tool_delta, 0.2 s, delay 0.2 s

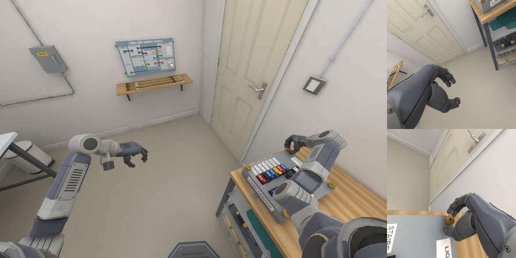R 549 590 459, 0 100 0, 13 0 99, 29, tips 15 25 124, 23 69 125, 7 68 125, -10 40 66, -21 39 59. L -262 534 341, 0 100 0, -75 0 -66, 35, tips 15 -22 125, 24 -72 125, 6 -72 125, -10 -41 66, -21 -39 59. Base. Head -3 43. Camera 672, 0 68 73, 100 0 0

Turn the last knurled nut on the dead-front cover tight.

R500500501500500500488t500507500i500492500m500497499r500500500l500500500 L500500500t500501500i500499500m499500500r500500500l501500500 B500500500
